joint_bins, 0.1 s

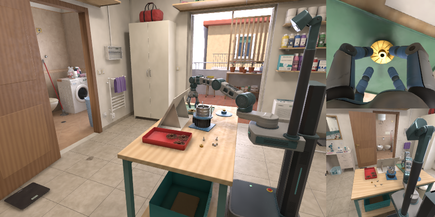R joints 17 13 62 34 0 84 -3, 685 -317 66, 0 0 -100, 89 -45 0, 57, tips 0 -36 157, 39 0 158, 0 40 158, -39 0 158. Torso joints 580. Base. Camera 291 1434 585, 36 -88 -29, -93 -38 -1

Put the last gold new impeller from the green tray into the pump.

127 129 128 130 128 126 128 57 128 130 128 125 128 128 128 125 128 131 128 128 128 128 128 128
